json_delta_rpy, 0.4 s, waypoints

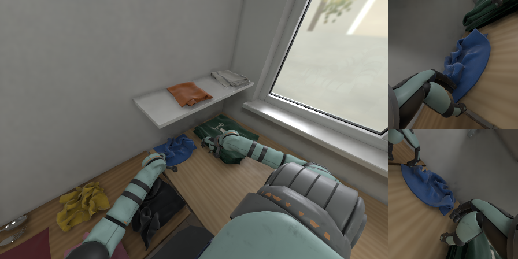R 384 -424 923, 14 0 -99, 99 0 14, 37, tips 12 15 105, 18 64 106, 4 64 106. L 469 -194 882, 6 -3 -100, -85 51 -7, 36, tips 13 -15 104, 17 -64 105, 3 -63 105. Base. Head -40 40. Camera 74 -58 1489, 56 -49 -66, -64 -77 2

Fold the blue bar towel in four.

{"right": {"position": {"x": 0.4, "y": -0.4, "z": -0.7}, "thumb": {"thumb_x": 0.1, "thumb_y": -0.2, "thumb_z": 0.0}}, "left": {"position": {"x": 17.3, "y": -20.2, "z": -8.8}, "rotation": {"roll": -3.9, "pitch": 3.0, "yaw": -4.1}, "thumb": {"thumb_x": 0.1, "thumb_y": 0.1, "thumb_z": 0.0}, "middle": {"middle_x": 0.0, "middle_y": -0.1, "middle_z": 0.0}}, "base": {"forward": -0.1, "left": 0.0, "turn_left": 0.0}, "head": {"pan": 0.1, "tilt": 0.0}}
